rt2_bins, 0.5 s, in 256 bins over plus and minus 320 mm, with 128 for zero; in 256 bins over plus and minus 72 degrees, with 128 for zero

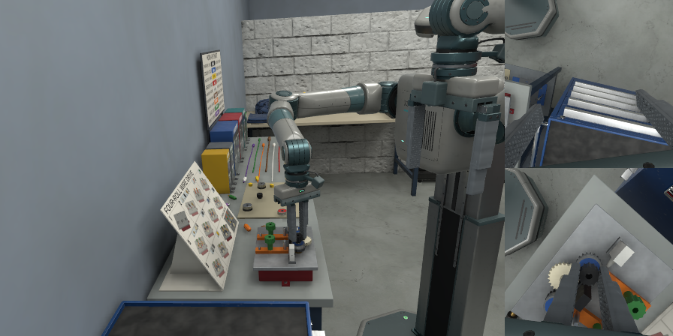R 597 76 128, 0 0 -100, 99 16 0, 25. L 509 492 449, 0 0 -100, 0 100 0, 128. Base. Camera 994 969 684, -27 -91 -33, -95 30 -5

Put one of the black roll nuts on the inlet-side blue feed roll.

0 128 128 128 128 128 28 255 128 128 128 128 128 128 0 128 128 128
